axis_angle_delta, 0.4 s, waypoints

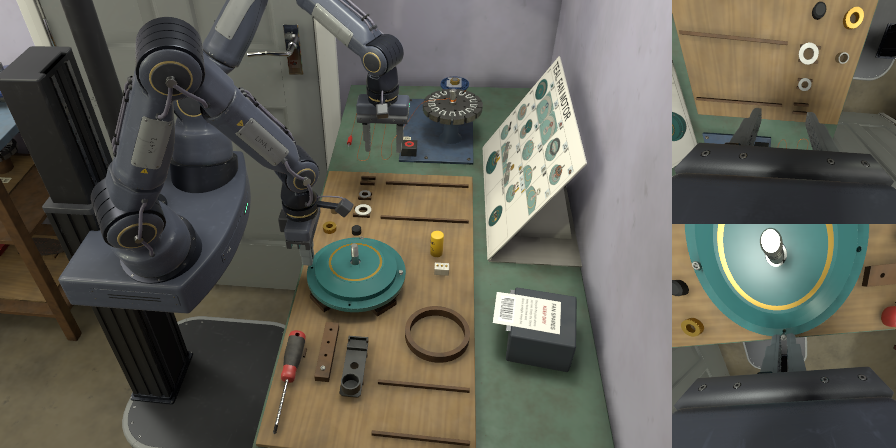R 356 -105 74, 0 0 -100, -1 -100 0, 8. L 484 193 146, 0 0 -100, -100 0 0, 60. Base. Camera 605 -986 958, -15 74 -66, 99 15 -6

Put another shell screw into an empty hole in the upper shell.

right position: 0.0 -0.1 -0.4; rotation: -0.36 -0.43 0.83 0.1; gripper: 0.0
left position: 0.0 0.0 0.0
base: 0.0 0.0 0.0
